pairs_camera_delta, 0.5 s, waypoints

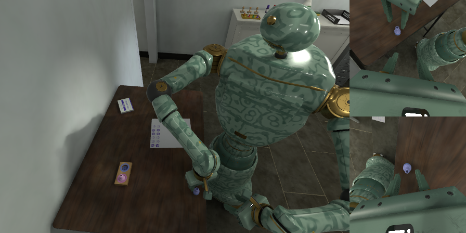R 95 290 755, -4 68 73, -94 22 -25, 40. L 217 321 676, -37 15 92, 82 -40 40, 50. Base. Camera 816, 3 -68 -73

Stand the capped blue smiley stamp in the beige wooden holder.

R: position x=+1 y=+24 z=+24 rotation rx=+0.0 ry=+0.2 rz=-0.5 | L: position x=+0 y=+0 z=+0 | base forward=+0 left=+0 turn_left=+0.0
